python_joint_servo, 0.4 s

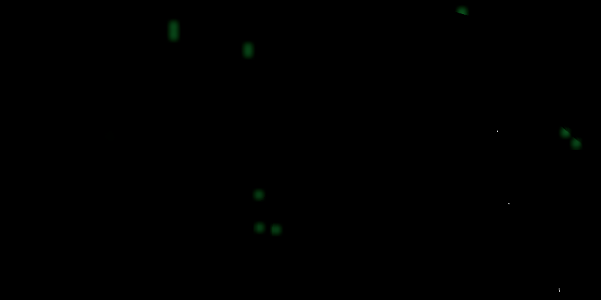R joints 161 -5 48 79 59 -78 69, 460 -19 1394, 0 1 -100, 99 16 0, 40. L joints 140 -11 -13 93 -3 -5 96, 718 288 1195, 68 19 -71, 73 -7 68, 40. Torso joints 770. Camera 378 763 1566, 41 -77 -49, -88 -48 0
right.servo_j([2.810, -0.086, 0.830, 1.386, 1.028, -1.354, 1.207])
right.gripper.move(0.040)
left.servo_j([2.446, -0.200, -0.230, 1.627, -0.057, -0.086, 1.674])
left.gripper.move(0.040)
torso.move(0.770)

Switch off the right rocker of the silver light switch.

right.servo_j([2.808, -0.086, 0.828, 1.383, 1.026, -1.354, 1.206])
left.servo_j([2.618, -0.206, -0.175, 1.864, -0.031, -0.023, 1.647])
